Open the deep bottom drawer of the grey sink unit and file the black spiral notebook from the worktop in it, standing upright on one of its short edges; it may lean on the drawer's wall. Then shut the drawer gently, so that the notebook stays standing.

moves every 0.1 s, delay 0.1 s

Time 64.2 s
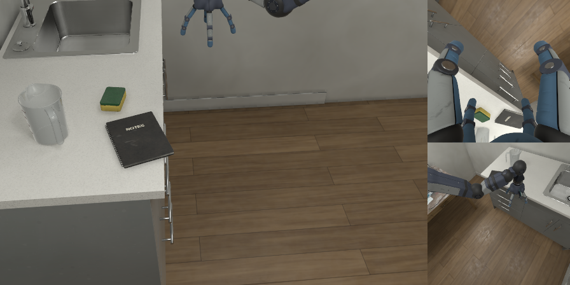C541 R493683611500600500508500400150t500414647i586500647m500586647r414500647e546641576

hold
B498496500
B492486500
B485474500
B479463500
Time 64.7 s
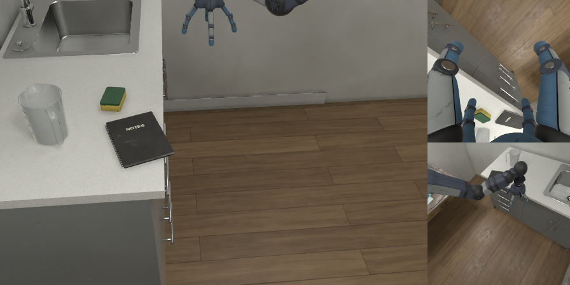C541 R495683617500600500508500400150t500414647i586500647m500586647r414500647e548641582

B474455501
B472451501
B473452500
B476457500
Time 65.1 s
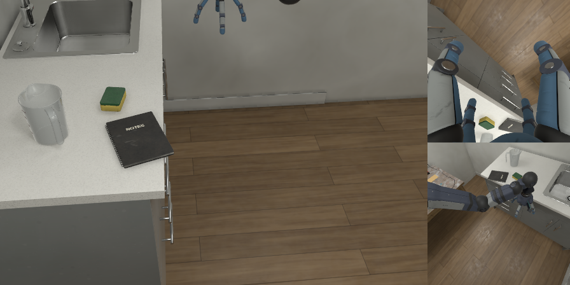C541 R505683639500600500508500400150t500414647i586500647m500586647r414500647e558641604

B481465500
B487476500
B494489500
hold
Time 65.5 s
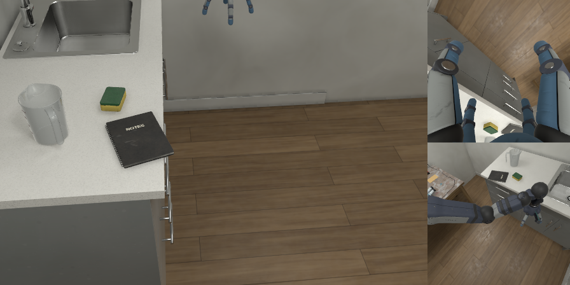C541 R511683651500600500508500400150t500414647i586500647m500586647r414500647e564641616

hold
hold
hold
hold
R496502496501500501500t500503500i498500500m500498500r502500500
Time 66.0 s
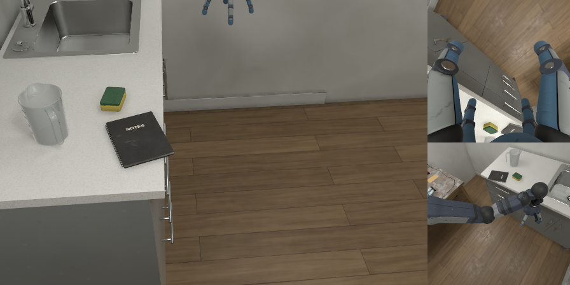C541 R510683650500600500508500400150t500414647i586500647m500586647r414500647e564641615

R491504490501501502500t500506500i494500500m500494500r506500500
R484508480502502504500t500509500i491500500m500491500r509500500
R477510473503503506500t500510500i489500500m500489500r511500500
R473512466503504508500t500509500i489500500m500489500r511500500
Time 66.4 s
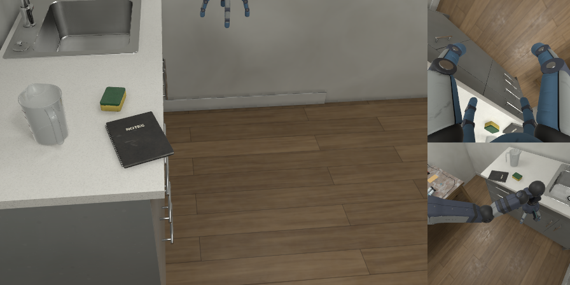C541 R503686643494600503505504400137t500423647i576500647m500576647r424500647e563643609

R472512462502505509500t500507500i489500500m500489500r511500500
R473512459502504510500t500506500i489500500m500489500r511500500
R475511458501504510500t500505500i489500500m500489500r511500500
R478510456500504510500t500506500i489500500m500489500r511500500
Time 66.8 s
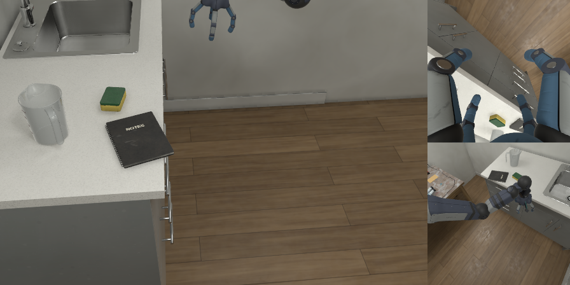C541 R491692625481598507497507400115t500432647i563500647m500563647r437500647e564648599

R479509455499504511500t500507500i489500500m500489500r511500500
R481508453498504511500t500508500i489500500m500489500r511500500
R484507452497503510500t500509500i489500500m500489500r511500500
R486506452496503510500t500509500i488500500m500488500r512500500
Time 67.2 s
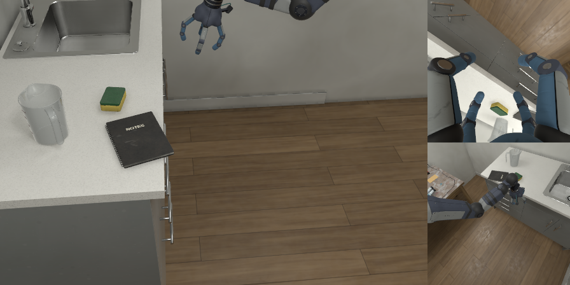C541 R483695607468594507491504400097t500440647i552500647m500552647r448500647e567653589

R489505451495503510500t500509500i488500500m500488500r512500500
R491504449495503510500t500508500i494500500m500494500r506500500
R494503448494503510500t500509500i495500500m500495500r505500500
R497502448492502510500t500510500i496500500m500496500r504500500
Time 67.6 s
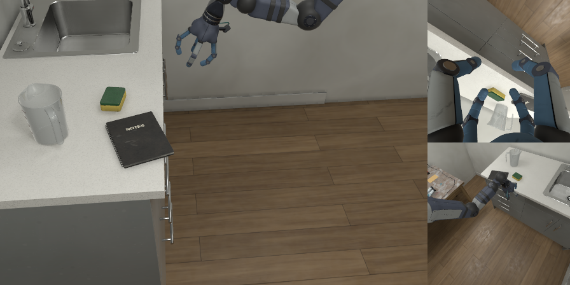C541 R478697585454589502486495401075t500450647i541500647m500541647r459500647e572656580

R499501449491502509500i498500499m500498499r502500499
R501501453490504509500t500506498i489500497m500489497r511500497
R503501458490506508500t500502500i499500500m500499500r501500500
R504500472490510506500t500501500
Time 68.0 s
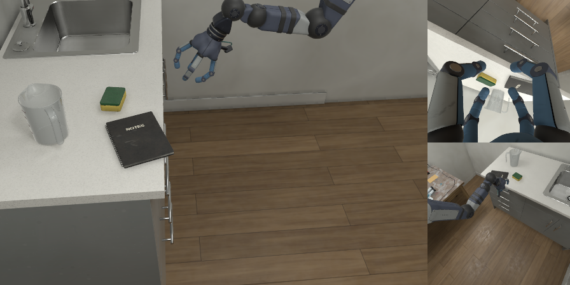C541 R477697564443582493482480404059t500460646i535500646m500535646r465500646e579660575

R502499483489512505500t500507499i495500499m500495499r505500499
R503500491489513504500t500502500i502500500m500502500r498500500
R504500493490514504500
R505500492491513504500
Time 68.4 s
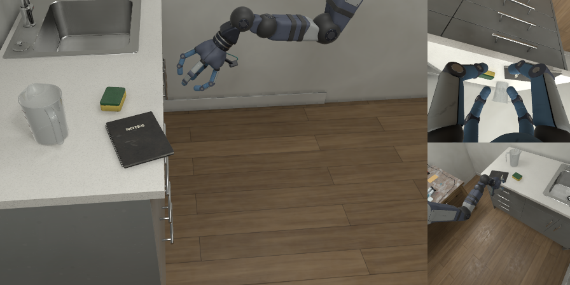C541 R479697556435576492467463413055t500464646i534500646m500534646r466500646e584662572

R505499490491511504500
R505499490493508504500
R503499492496505503500
R502500495498502501500
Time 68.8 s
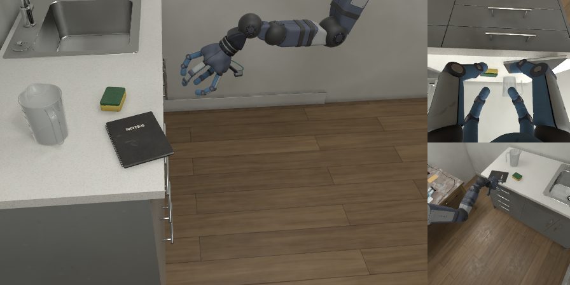C541 R480696552430571494457451424059t500462647i537500646m500537646r463500646e588663571

hold
hold
hold
R500501500
R500504500e500504500
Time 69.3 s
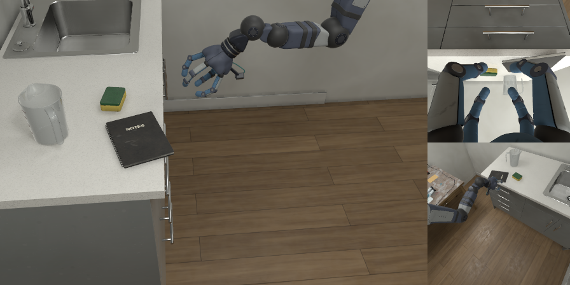C541 R481696551430571494457450425059t500462647i537500646m500537646r463500646e588663571

R500508500e500509500
R500512501e500513500
R500516500e500516500
R500520500e500519500
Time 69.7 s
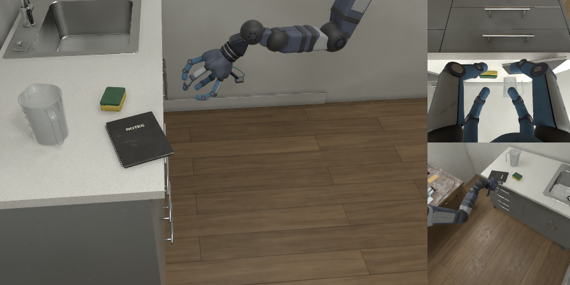C541 R481702552430571494457450425059t500462647i537500646m500537646r463500646e588668571

R500523500e501521501
R500526500e501521501
R500523500e501520500
R500519500e500520500
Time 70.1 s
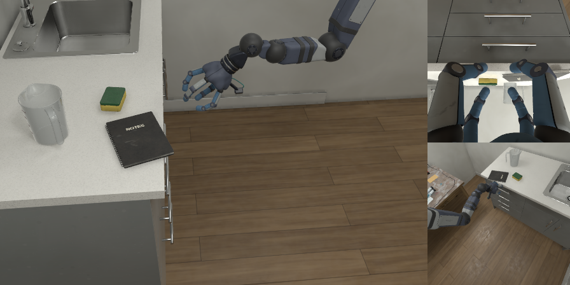C541 R481714552430571494457450425059t500462647i537500646m500537646r463500646e589678571

R500519500e500520500
R500520500e500520500
R500520500e500520500
R500519500e500520500
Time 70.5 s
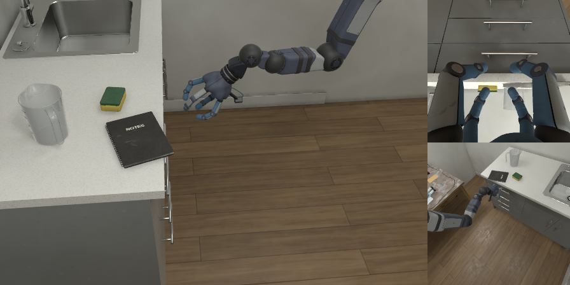C541 R481723552430571494457450425059t500462647i537500646m500537646r463500646e589687571

R500520500e500520500
R500520500e500520500
R500520500e500520500
R500520500e500520500
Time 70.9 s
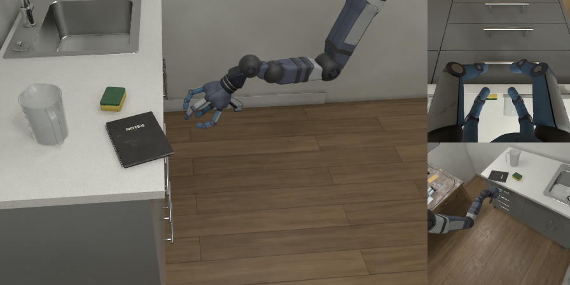C541 R481730552430571494457450425059t500462647i537500646m500537646r463500646e589696571

R500519500e500520500
R500520500e500520500
R500520500e500520500
R500520500e500520500
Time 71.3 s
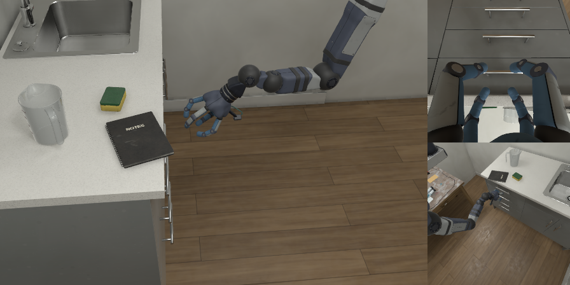C541 R481739552430571494457450425059t500462647i537500646m500537646r463500646e589705571

R500519500e500520500
R500520500e500520500
R500520500e500520500
R500520500e500520500
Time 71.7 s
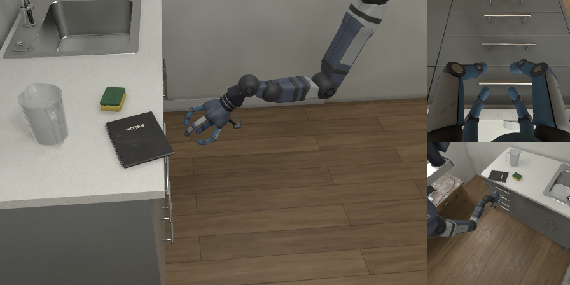C541 R481748552430571494457450425059t500462647i537500646m500537646r463500646e589714571

R500519500e500520500
R500519500e500520500
R500519500e500520500
R500520500e500520500
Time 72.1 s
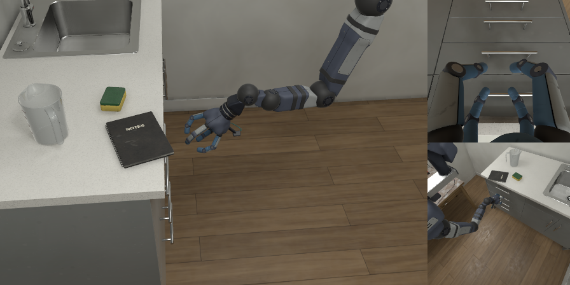C541 R481758552430571494457450425059t500462647i537500646m500537646r463500646e589722571

R500520500e500520500
R500520500e500520500
R500518500e500520500
R500514500e499519499
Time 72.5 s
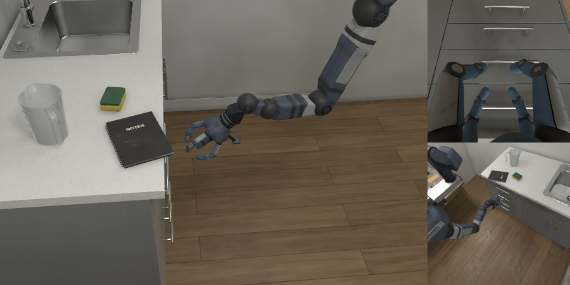C541 R481766552430571494457450425059t500462647i537500646m500537646r463500646e589731571

R500509500e499513499
R500505500e500506500
hold
R500501500
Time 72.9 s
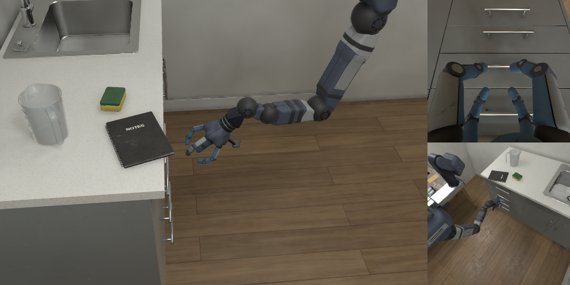C541 R481768552430571494457450425059t500462647i537500646m500537646r463500646e588735571

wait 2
R500501500
R500504500e500504500
R500508500e500509500
R500512500e500513500
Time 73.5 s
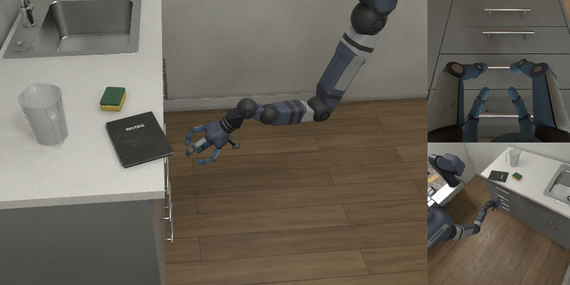C541 R481770552430571494457450425059t500462647i537500646m500537646r463500646e588737571

R500515500e500516500
R500519500e500519500
R500523500e501521500
R500527500e501521501
